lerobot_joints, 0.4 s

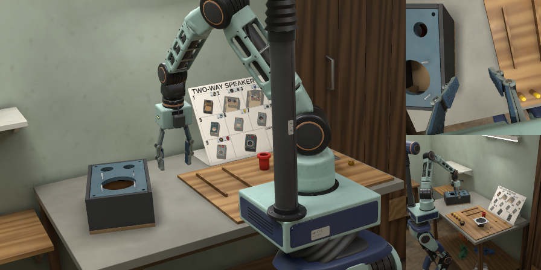R joints -58 27 -41 112 24 42 5, 467 186 154, 13 1 -99, -1 -100 -1, 75. Torso joints 355. Base. Camera -1165 812 796, 87 -39 -31, -43 -90 -7
{"j1.pos": -58.1, "j2.pos": 27.2, "j3.pos": -41.2, "j4.pos": 112.3, "j5.pos": 23.8, "j6.pos": 41.6, "j7.pos": 4.5, "grip.pos": 54, "t1.pos": 354.7, "forward.pos": 0.0, "left.pos": 0.0, "turn_left.pos": 0.0}

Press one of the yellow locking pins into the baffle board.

{"j1.pos": -49.3, "j2.pos": 14.7, "j3.pos": -39.5, "j4.pos": 131.7, "j5.pos": 21.0, "j6.pos": 27.1, "j7.pos": -15.8, "grip.pos": 45, "t1.pos": 354.7, "forward.pos": 0.0, "left.pos": -0.1, "turn_left.pos": 0.0}
